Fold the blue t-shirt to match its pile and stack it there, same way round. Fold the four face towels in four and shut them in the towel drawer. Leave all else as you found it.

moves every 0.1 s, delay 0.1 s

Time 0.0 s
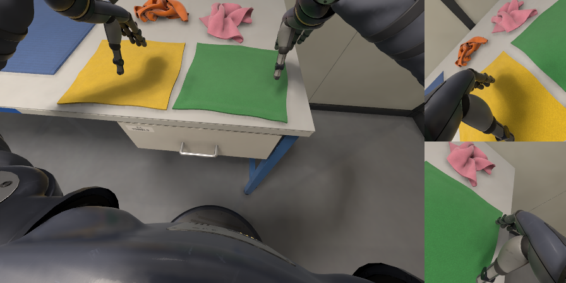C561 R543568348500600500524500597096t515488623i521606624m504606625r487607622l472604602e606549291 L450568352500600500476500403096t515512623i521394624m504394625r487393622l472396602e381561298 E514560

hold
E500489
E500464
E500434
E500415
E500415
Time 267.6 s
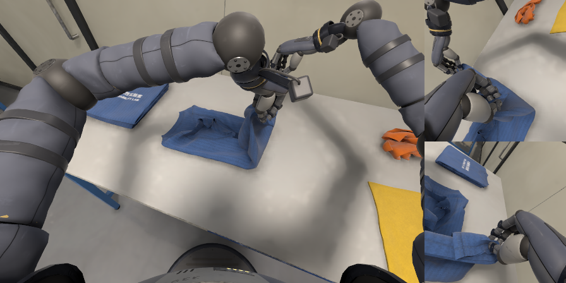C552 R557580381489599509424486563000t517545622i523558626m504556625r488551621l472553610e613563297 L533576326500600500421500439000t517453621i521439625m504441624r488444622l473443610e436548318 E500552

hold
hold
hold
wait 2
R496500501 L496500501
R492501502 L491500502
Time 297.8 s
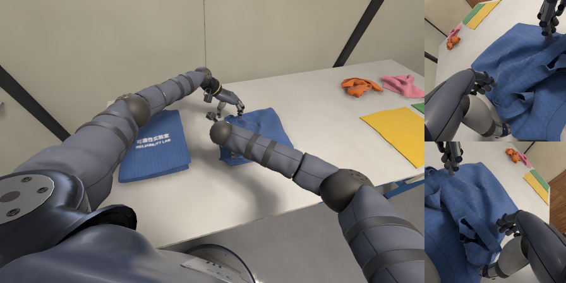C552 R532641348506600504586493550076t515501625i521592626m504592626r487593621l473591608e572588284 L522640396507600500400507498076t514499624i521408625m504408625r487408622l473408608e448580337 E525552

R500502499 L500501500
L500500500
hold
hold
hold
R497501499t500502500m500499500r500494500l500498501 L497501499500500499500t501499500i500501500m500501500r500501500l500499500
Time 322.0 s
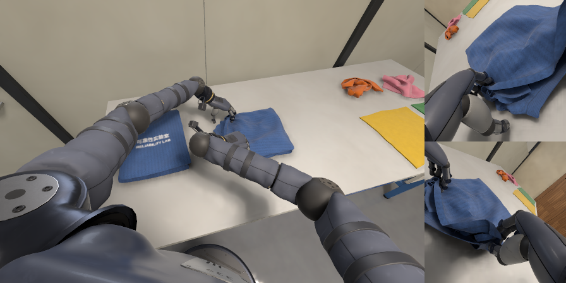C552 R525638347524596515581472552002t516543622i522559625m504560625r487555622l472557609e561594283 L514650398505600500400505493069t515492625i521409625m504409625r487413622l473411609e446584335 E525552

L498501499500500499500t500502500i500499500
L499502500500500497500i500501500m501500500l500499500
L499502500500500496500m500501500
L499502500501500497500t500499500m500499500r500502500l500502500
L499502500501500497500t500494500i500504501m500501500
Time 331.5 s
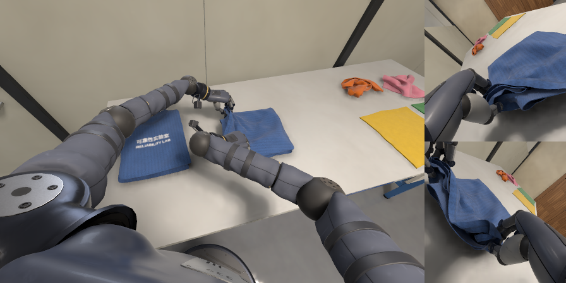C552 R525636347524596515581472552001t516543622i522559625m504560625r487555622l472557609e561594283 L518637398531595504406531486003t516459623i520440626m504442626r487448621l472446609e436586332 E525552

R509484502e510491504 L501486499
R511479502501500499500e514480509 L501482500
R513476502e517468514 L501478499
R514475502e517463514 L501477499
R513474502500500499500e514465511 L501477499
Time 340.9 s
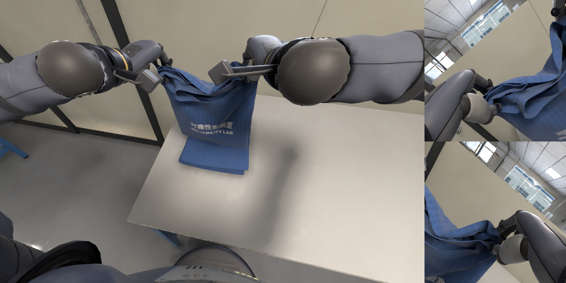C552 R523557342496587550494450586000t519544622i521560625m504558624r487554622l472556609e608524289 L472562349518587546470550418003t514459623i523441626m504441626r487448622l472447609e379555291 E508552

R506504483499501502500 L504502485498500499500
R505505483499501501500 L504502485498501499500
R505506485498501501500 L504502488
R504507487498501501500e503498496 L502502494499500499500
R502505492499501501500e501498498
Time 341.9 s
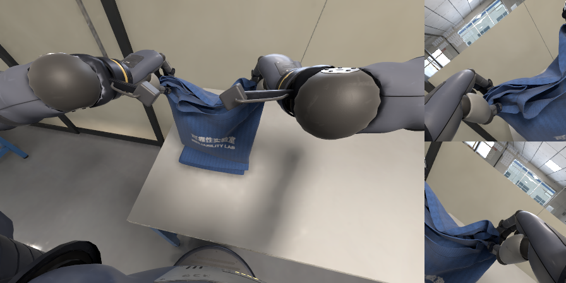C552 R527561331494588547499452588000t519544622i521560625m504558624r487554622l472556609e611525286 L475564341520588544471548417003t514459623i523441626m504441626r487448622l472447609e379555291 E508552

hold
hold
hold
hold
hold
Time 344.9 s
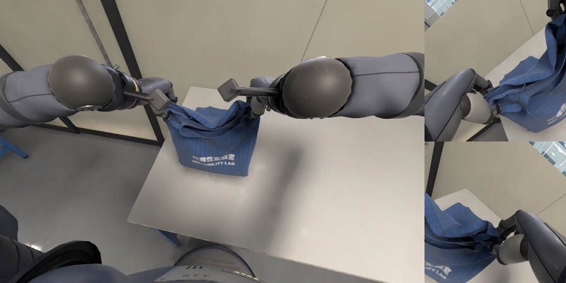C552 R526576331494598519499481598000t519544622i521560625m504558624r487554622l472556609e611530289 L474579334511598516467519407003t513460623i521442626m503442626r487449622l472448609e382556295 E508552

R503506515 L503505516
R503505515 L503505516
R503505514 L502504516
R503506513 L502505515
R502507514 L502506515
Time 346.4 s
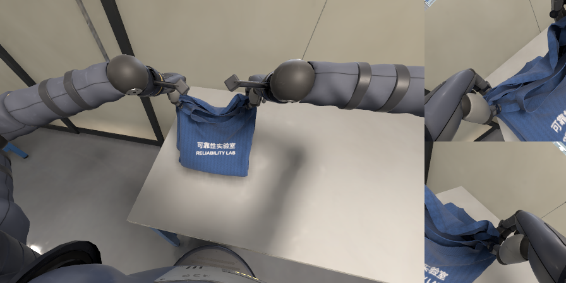C552 R530588353494598519499481598000t519544622i521560625m504558624r487554622l472556609e610539291 L478590358511598516467519407003t512460623i516442626m503443626r487450622l472448609e389562302 E508552

R500502502
hold
hold
hold
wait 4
R501500502 L500500502
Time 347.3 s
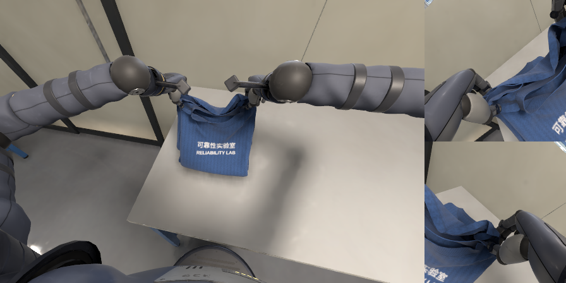C552 R530589354494598519499481598000t519544622i521560625m504558624r487554622l472556609e610539292 L478591359511598516467519407003t512460623i516442626m503443626r487450622l472448609e389563302 E508552

R501501504 L501500504
R501501506499500500500 L502501507499500500500
R501502509 L502502509
R502503512499500500500 L502502511499500500500
R503503512 L502503513
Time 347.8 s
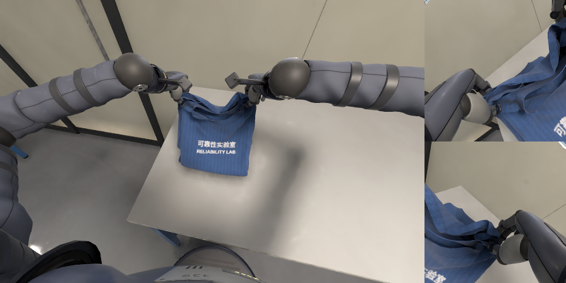C552 R531589358494598518499482598000t519544622i521560625m504558624r487554622l472556609e609540293 L479592363511598515467518407003t512460623i516442626m503443626r487450622l472448609e391563303 E508552

R503503513499500500500 L502503514499500501500e506497506
R502504513499500500500 L503503514
R502505513499500500500 L503503514499500500500
R502505513499500500500 L502504513
R502504513499500500500 L502504513
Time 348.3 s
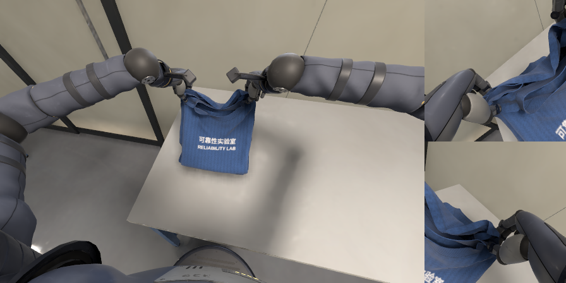C552 R532592365494599516499484599000t519544622i521560625m504558624r487554622l472556609e607542294 L480594370510599513467515407003t512460623i516442626m503443626r487450622l472448609e394563307 E508552

R502504513499500500500 L502504514499499501500r501501500
R502505513e496500503 L502504514
R503506513499500500500 L503504513499500500500
R502506512 L502506513
R502506512499500500500 L502506512
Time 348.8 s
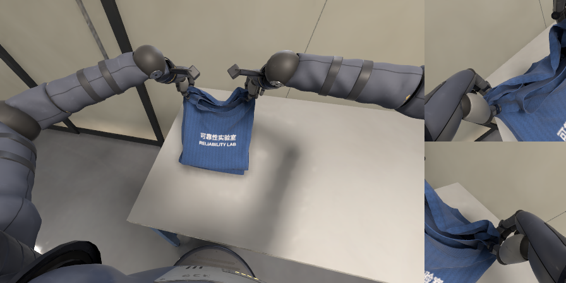C552 R533595372494599513499486599000t519544622i521560625m504558624r487554622l472556609e604543296 L482597378509599511467513407003t512460623i516442626m503443626r488450622l472448609e399564310 E508552

R502505511 L501505511500500500500
R501504508 L501504509499500501500
R501503506500500500500 L501503506
R501502504 L501501504t507469485
R501501502 L501501502
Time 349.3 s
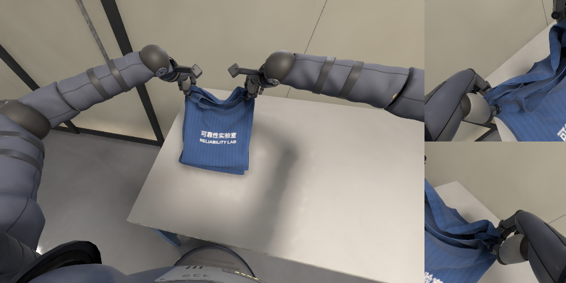C552 R534598377495599512499487599000t519544622i521560625m504558624r487554622l472556609e602545298 L482599383508599510467512406003t512460623i516442626m503443626r488450622l472448609e402565312 E508552

Ll500501500
hold
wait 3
R500502501499500500500 L500501502
R500504503 L500503504
R501506505499500500500 L501505506499500500500
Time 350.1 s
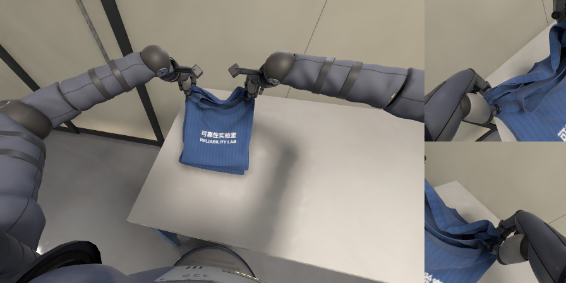C552 R534598378495599512499488599000t519544622i521560625m504558624r487554622l472556609e602545298 L482600384508599510467512406003t512460623i516442626m503443626r488450622l472449609e403565312 E508552

R501508507499500500500 L501507508498500500500
R501510508498500500500 L502509509
R502512509498500500500 L502511510498500501500
R502513509498500500500 L502513511
R502514509498500500500 L502513511498500501500
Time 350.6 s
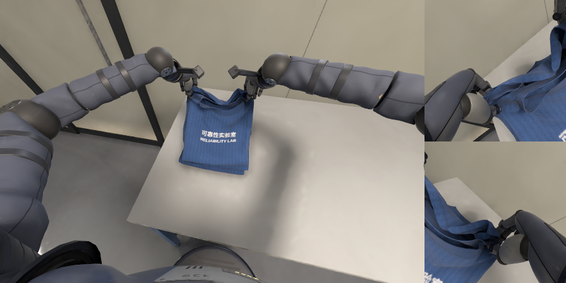C552 R535603381495599509499491600000t519544622i521560625m504558624r487554622l472556609e600548300 L483604388508599507467509406003t512460623i516442626m503443626r488450622l472449609e406567314 E508552

R501514509498500500500e491503505 L502513510498500501500
R501514508498500500500e491504505 L501513510498499501500e509502504
R501513508497500500500 L501513509498499501500e509499504
R501514507497500500500 L501512509498500501500
R502516506498500500500 L502515508497500501500
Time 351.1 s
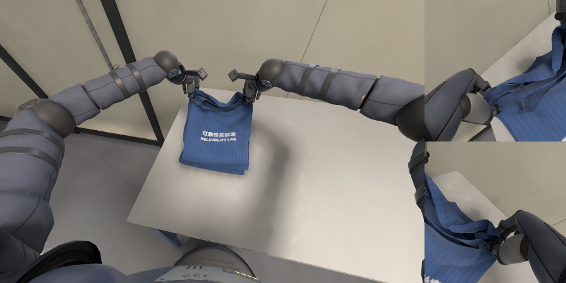C552 R536611386494600504499496600000t519544622i521560625m504558624r487554622l472556609e595551302 L484612394506600503467505406003t512461624i516442626m503443626r488450622l472449609e412568317 E508552

R501516507498500500500 L502514508497500501500
R501515507497500500500 L501515508497500501500
R501515506497500500500 L501515507497500501500
R501515506497500500500 L501515506497500501500
R501515506497500499500 L501515506498500501500
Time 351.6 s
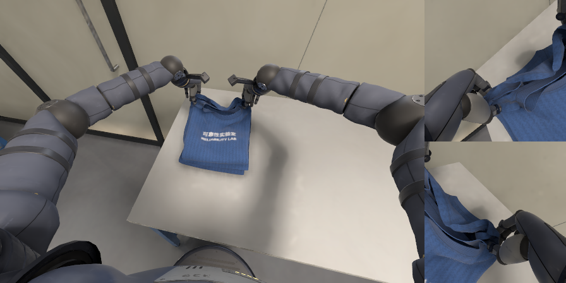C552 R536620389494600499499501600000t519544622i521560625m504558624r487554622l472556609e590557304 L485620398504600497467498406003t512461624i516442626m503443626r488450622l472449609e418571319 E508552

R501516505497500499500 L501515506498500501500
R501516505497500500500 L501515506497499501500
R500516505497500500500 L501515506497499501500
R501516505497500500500 L501516505497500501500
R501515505497500500500 L501516505497500501500
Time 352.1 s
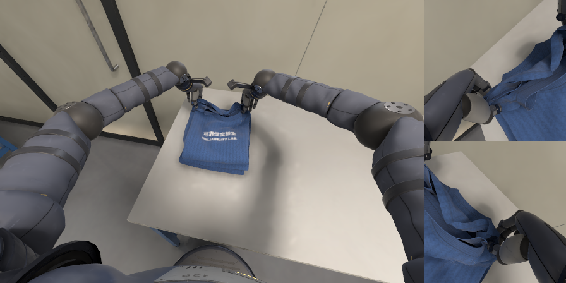C552 R537629392495600492499508600000t519544622i521560625m504558624r487554622l472556609e584562306 L485629401502600491467492406003t512461624i516442626m503443626r488450622l472449609e425573320 E508552

R501515504497500500500 L501515504498500501500
R500514504498500500500 L501513504498500501500
R500512503498500500500 L500511503498500501500
R500509502 L500509502
R501506501499500500500 L501506501499500501500
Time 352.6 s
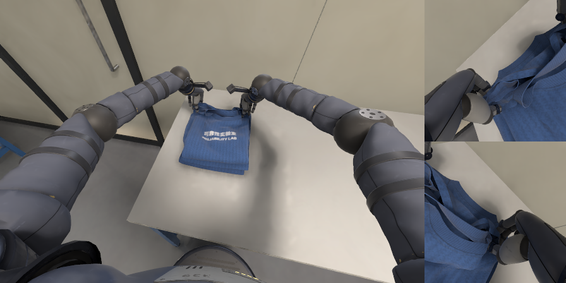C552 R537637395495599487498513599000t519544622i521560625m504558624r487554622l472556609e577567307 L485636403500599486467487406003t512461624i516442626m503443626r488450622l472449609e432576321 E508552

L500504501
L500502500
hold
hold
hold
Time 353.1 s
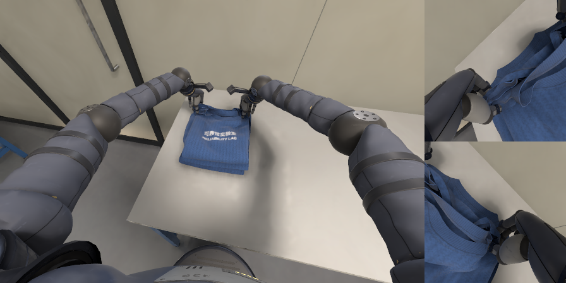C552 R537638395495599486498514599000t519544622i521560625m504558624r487554622l472556609e576568308 L486638404500599485467486407003t512461624i516442626m503443626r488450622l472449609e434576322 E508552

hold
L501501502
L501500504
R500500501 L502499505
L501499505
R500499500 L501500505
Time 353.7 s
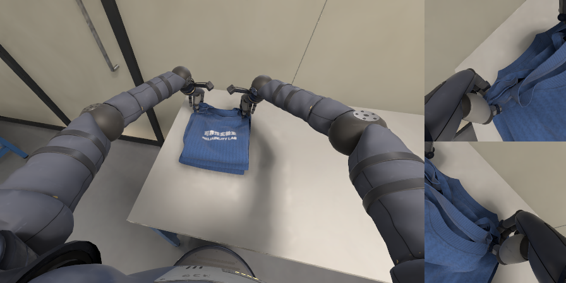C552 R537638395495599486498514599000t519544622i521560625m504558624r487554622l472556609e576568308 L486637405500599485467486407003t512461624i516442626m503443626r488450622l472449609e435576322 E508552

R500499500t500522489i499485494m500494498 L501500505t507469485
R500500501500501499500t499517493i499488496m500495499 L501500504t506476490i504517494m502509496r500498500l500498500
R500500502501501498500t499515494i499489497m501496499 L500500503501500501500t504492497i504508497m501502498r499493500l501494500
R500500502t498509496i500491497m501497498r500501500l500501500 L501500502502500501500t502503500i503500499m501498499r500490500l500490500
R499500502501500498500t497498500i500497499m500501500r500505500l500505500e496496502 L501500502502500501500t501504500i500499499l500493500
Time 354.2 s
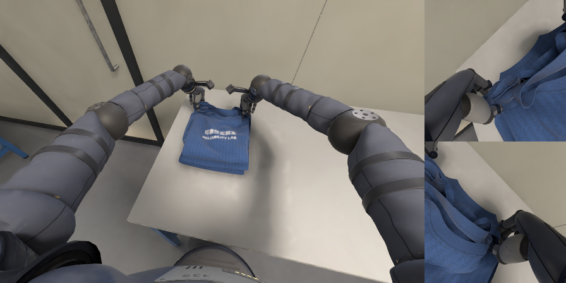C552 R537637396496599487500513599001t518543623i520560626m504558625r487554622l472556609e575568308 L486637407499599486467486407005t514462624i521442626m504442626r487446622l473445609e438575323 E508552

R499501502501501498500t497490501i500501499m500504500r500508500l500506500 L501500502502500501500t501507500i500495499m500496499r500493500l500493500
R499500502501501498500t497489501i500502500l500507500 L502500502502500501500t501506500m500496499l500495500
R500500502t498487501i500505500m500506500r500506500l500506500 L501500502502500501500t501508500i500494500m500495500r500495500l500494500
R500500502502500499500t498489501r500504500l500505500 L501500502502500501500t500508500m500495500r500495500l500494500
R500500502502501499500t499489500i500505500m500504500r500505500l500505500 L501500502t500504500i500496500r500496500l500495500
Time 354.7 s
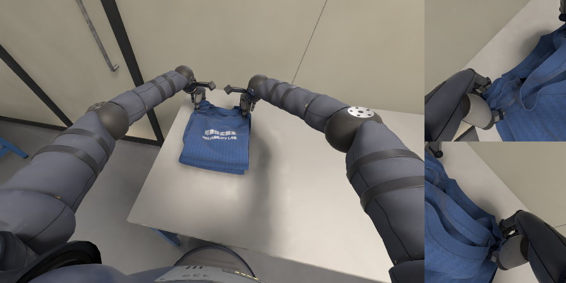C552 R537637397499599489501511599019t515530624i521563625m504564625r487563622l472565609e573566308 L487637408497599490467489406021t515472624i521436625m504436625r488436622l472434609e439575323 E508552

R501499503t499491500i500504500m500504500r500505500l500505500 L501500502501499500500t500503500i500496500m500495500r500495500l500495500
R500499503502501500500t500492500i500504500m500504500r500505500l500505500 L501499502502499500500
R500500502t501496500i500505500m500505500r500505500l500505500 L501499502502499500500t500504500i500495500m500495500r500495500l500495500
R500499502502500500500t501500500 L500500502
R500499503502500500500t501499500i500505500m500505500r500505500l500505500 L501500502502500499500t500504500i500495500m500496500r500496500l500495500
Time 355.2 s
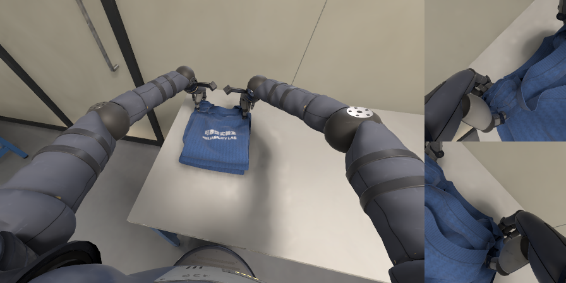C552 R537637398500600492502508600036t514519624i521570625m504571625r487571622l472573609e573567308 L487637410497600492469492405033t515477624i521429625m504429625r487429622l472427609e439575323 E508552

R501500503502501500500t501500500 L501499502502500499500t500503500m500497500r500497500
R500500502t500497500i500505500m500505500r500505500l500505500 L500499502502499500500t500505500i500496500m500495500r500495500l500496500
R500500502501501500500 L501499503i500497500l500497500
R500499502502501500500t500496500i500504500m500504500r500504500l500504500 L501500503501499499500t500504500i500496500m500496500r500496500l500496500
R500499502t500497500i500503500m500503500r500503500l500503500 L501500503502499499500t500504500i500496500m500497500r500496500l500496500
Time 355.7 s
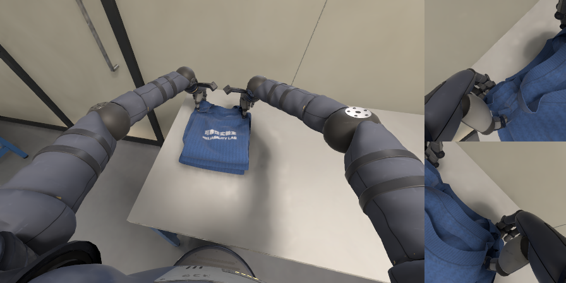C552 R537637400500600495504505600045t515517624i521577625m504577625r487577622l472579609e573567308 L488637411498600495470495405044t515483624i521424625m504423625r487423622l472421609e440575323 E508552

R501499503502500500500t500496500i500504500m500504500r500504500l500504500 L500500502t500504500i500496500m500496500r500496500l500496500e499497500
R500500503502501500500t500496500i500504500m500504500r500504500l500504500 L500499502502500500500t500504500i500496500m500496500r500496500l500496500
R500500502 L500499502502499499500
R500500501501500500500m500501500
hold
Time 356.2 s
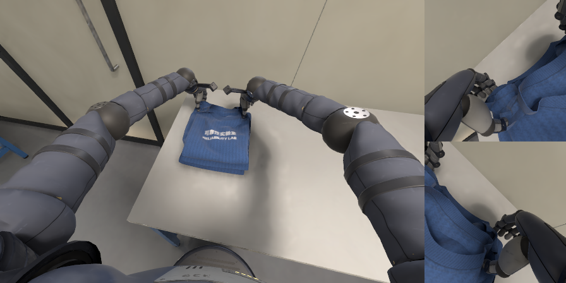C552 R537637401500600498505502600055t514512624i521582625m504582625r487583622l472585610e572567309 L488637412499600498471498404055t515488624i521418625m504418625r487417622l472415609e439575323 E508552

hold
L500500500
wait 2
R500500500501500500500 L501500500501500500500
R500501500502500499500 L501501500502500500500
R500501499503500500500 L500502499502500499500
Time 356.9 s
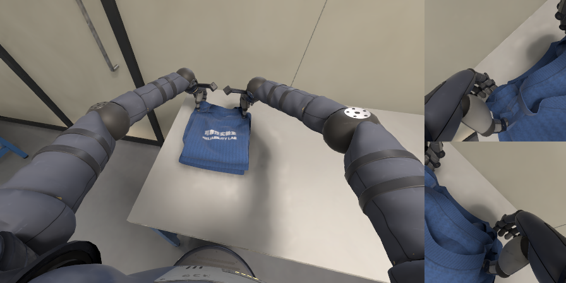C552 R538637401500600499505501600056t514512624i521582625m504582625r487583622l472585610e573567308 L488637413499600499471499404055t515488624i521418625m504418625r487417622l472415609e439575323 E508552

R500501499 L500502499502500499500
R500502500502500500500 L500501500502500499500
R500502500502500499500t501500500 L499501501502500499500
R501501501502500500500 L499501502502500500500
R502500502 L500500503t500501500
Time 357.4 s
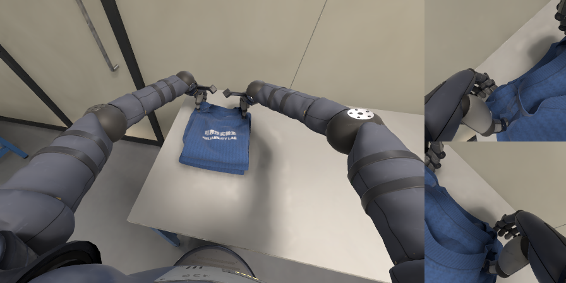C552 R537638402500600503505497600056t515512624i521582625m504582625r487583622l472585610e574567308 L488638413501600503471503404055t515488624i521418625m504418625r487417622l472415609e437576322 E508552

R503501503501500500500 L500500504501500500500
R503501503 L499500504502500499500
R502500503501500500500 L498500504
R502500503502500500500t500499501 L498500504
R502500503 L500499504501500500500
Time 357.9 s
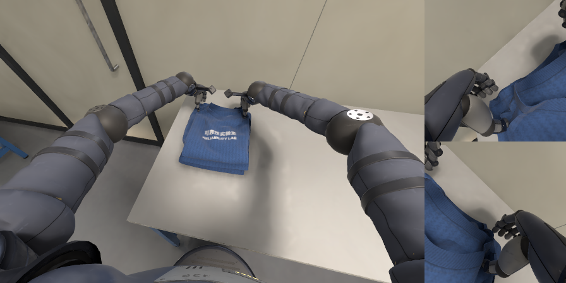C552 R539638403500600505504495600056t515512624i521582625m504582625r487583622l472585610e574568308 L488638415501600505471505404056t515489624i521418625m504418625r487417622l472415609e438577322 E508552

R503501502501500500500 L500500503
R502500502501500500500t500501500 L500500503501500500500
R502500503 L499500504502500499500
R502500503501500500500 L499500504
R502501503502500500500 L498500504
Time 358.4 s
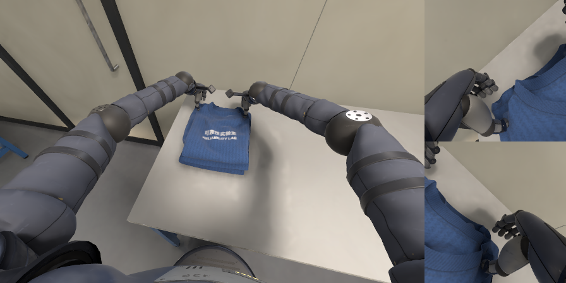C552 R540638405500600507504493600056t515511625i521582625m504582625r487583622l472585610e574568308 L487638417502600507471508405056t515489624i521418625m504418625r487417622l472415609e439577322 E508552

R503500503 L499500504501500500500
R503500503501500500500t499500499 L499500504502500500500
R502500503501500500500 L499500503
R501500502 L499500503
R501500501501501499500t500501500
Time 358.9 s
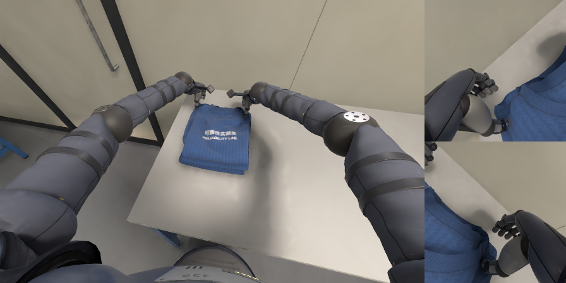C552 R541639406500600509504491599056t515511624i521582625m504582625r487583622l472585610e573569308 L487638419502600509471510405056t515489624i521418625m504418625r487417622l472415609e441577322 E508552

R501500501t500501500
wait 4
L500500500
hold
hold
R501500501501500500500 L500499500501500499500
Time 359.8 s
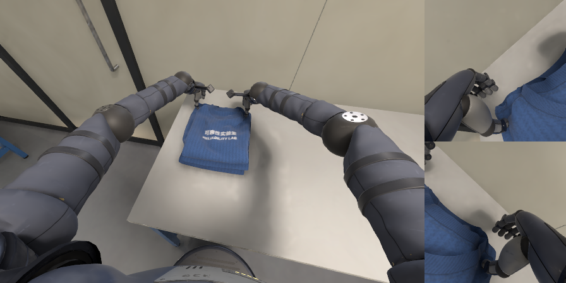C552 R541638407501599510505490599056t515511624i521582625m504582625r487583622l472585610e573569308 L487638420502600510471510405056t515489624i521418625m504418625r487417622l472415609e442577322 E508552

R502500503t500500501
R502500504501500500500
R502500505 L500499500
R502500505501500500500 L500499500501500500500
R502500504502500500500 L499498501
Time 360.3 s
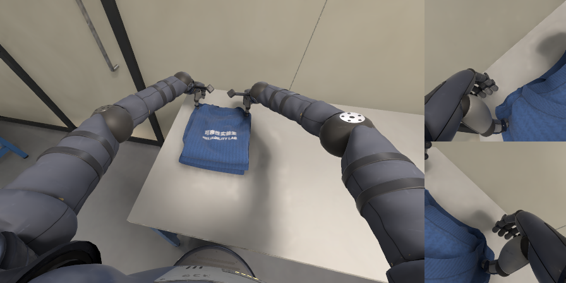C552 R542638409501599512505488599056t515511625i521582625m504582625r487583622l472585610e571570308 L487638420503599510471511405056t515489624i521418625m504418625r487417622l472415609e441577322 E508552

R502500504
R503499504501500500500 L500497500
R502491502501500500500t500500499 L499490498501500500500
R502482499502500500500 L498482497
R502476497e517482501 L497478496501500500500
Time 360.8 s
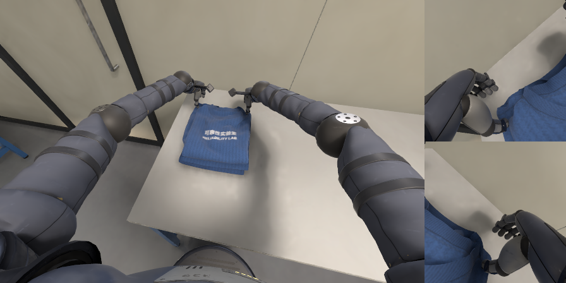C552 R543637411501599514505486599056t515511625i521582625m504582625r487583622l472585610e571570308 L486635420503599512471512405056t515489624i521418625m504418625r487417622l472415609e438577322 E508552

R502476495 L497477495
R506479486 L495480488501500499500
R509482476500501500500 L493483481e468493495
R511483470 L492484477
R511482469501501500500 L492482476
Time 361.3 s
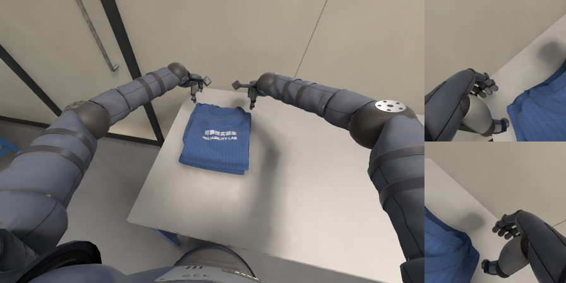C552 R546625405501599516506484599056t515511624i521582625m504582625r487583622l472585610e585560306 L484624414504599514471514405056t515489624i521418625m504418625r487417622l472415609e426573321 E508552

R511482470 L492483476500500500500
R511483470499501501500e529485486 L492484477501500500500
R511484471499501500500e527485485 L491484477
R511483470500501500500e525487484 L491483477e487496496
R510482470500501500500 L492483477e479492490
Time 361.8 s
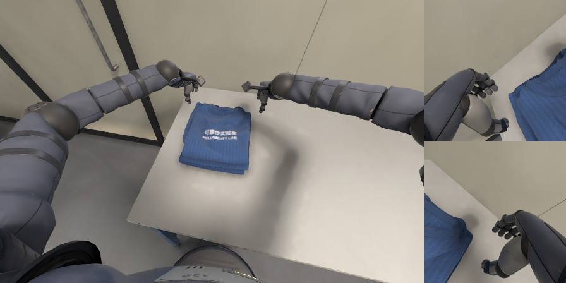C552 R552616388502599517508483598056t515511624i521582625m504582625r487583622l472585610e603552298 L479615402504599516472516405056t515489624i521418625m504418625r487417622l472415609e411570316 E508552

R511483470500502500500 L492484476500501499500e478491490
R511484470 L492484477e480492490
R510482471499501500500 L492484477500500500500
R510483471499501500500 L492484477
R510484473500501500500e517489481 L492484479500500500500
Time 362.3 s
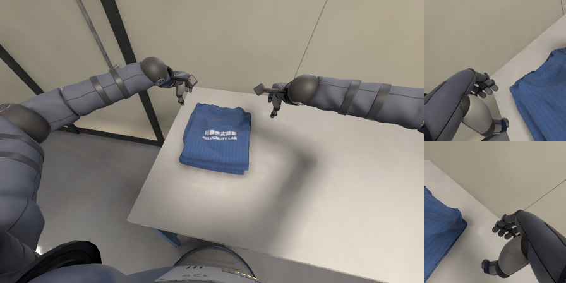C552 R558606372502598518510482598056t515511624i521582625m504582625r487583622l472585610e616547288 L475606389504599516471517406056t515489624i521418625m504418625r487417622l472415609e400566310 E508552

R507491483 L495490487
R502497494
L500501501
L500501502500500500500
hold
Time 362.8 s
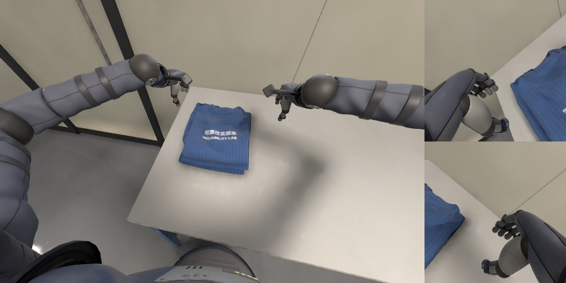C552 R561602364502598518511482598056t515511624i521582625m504582625r487583622l472585610e620544282 L473602383504599516471517406056t515489624i521418625m504418625r487417622l472415609e396564308 E508552

Ri500501500
Rt516508501i501511500m500504501r500501500
Rt543531494i502529495m500520502r500511500l499503499
R500500501t553553477i504549481m500544496r498529497l496512496
Rt535568460i505546475m500558481r497547486l491527486
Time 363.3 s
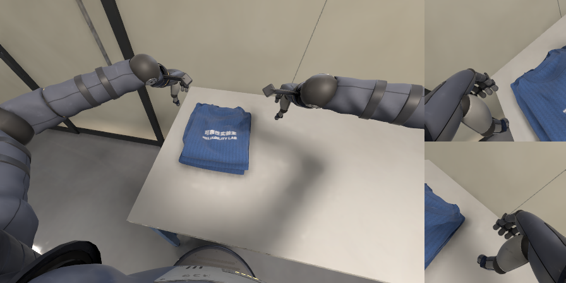C552 R561602365502598517511482598057t535521625i522595625m504589627r487586622l472586609e620544283 L473602383505598517471517406056t515489624i521418625m504418625r487417622l472415609e396565308 E508552

Rt498564456i503525483m501547476r496546478l491528482
Rt485541472i502509492r498525485l493523481
Rt486518487i501505494m500509491r499510491
Rt495505496r499506494l498506494
Rt496502499
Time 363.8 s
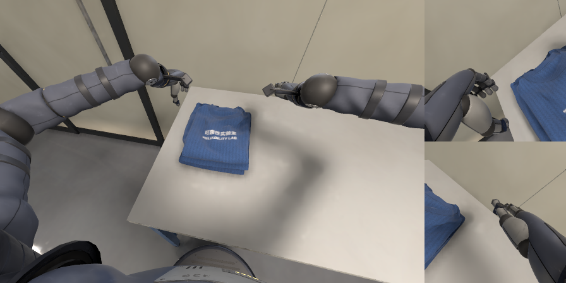C552 R561602365502598518511482598030t559602575i527640600m504652603r483640603l461621587e620544283 L473602383505599517471517406056t515489624i521418625m504418625r487417622l472415609e396565308 E508552

R497503499501500500500
R494505498503500500500
R491508498505500499500
R488512498507500499500
R485516497508499499500
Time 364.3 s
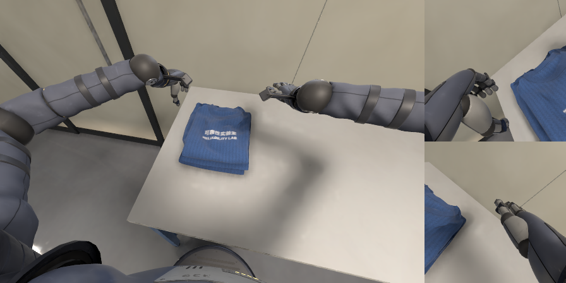C552 R559604364503598522511478597030t556604574i527643597m504653602r482645598l460623585e620546284 L473602383505599517471517406056t515489624i521418625m504418625r487417622l472415609e396565308 E508552

R483518497509499499500
R482518497510499499500
R481518497509499499500
R481519498508499499500e489517510
R482519499508498499500e487517510
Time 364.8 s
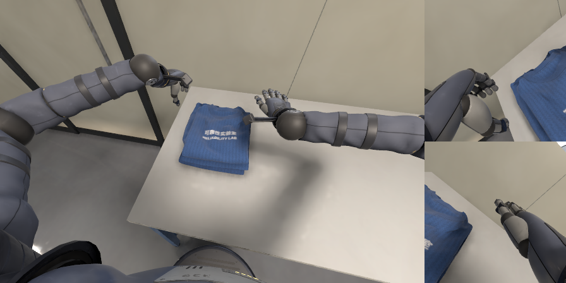C552 R549613364504592538509462592030t556604574i527643597m504653602r482645598l460623585e616556288 L473602383504599517471517406056t515489624i521418625m504418625r487417622l472415609e396565308 E508552

R482519500507499500500e488517509
R483520500505499500500
R483519501504499500500
R483519502503499500500
R483519503502499500500
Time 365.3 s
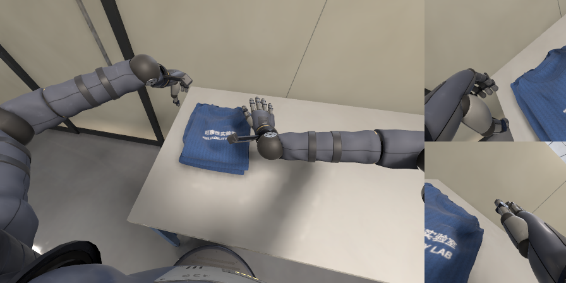C552 R539623364504587548507452587030t556604574i527643597m504653602r482645598l460623585e608566293 L473602383504599517471517406056t515489624i521418625m504418625r487417622l472415609e396565307 E508552

R483519503501499500500
R482518504500498500500e482510509
R482517505
R482517505500499500500
R483518505500499500500
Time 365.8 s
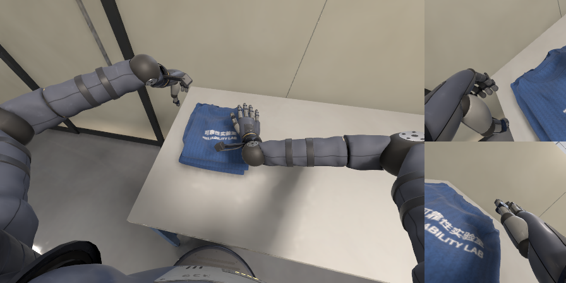C552 R530634366503587550504450587030t556604574i527643597m504653602r482645598l460623585e599573297 L473602383504598517471517406056t515489624i521418625m504418625r487417622l472415609e396565307 E508552

R485519505500498500500
R488521504e485512503
R492523502e486512502
R496524501e490513499
R498522500e492513498
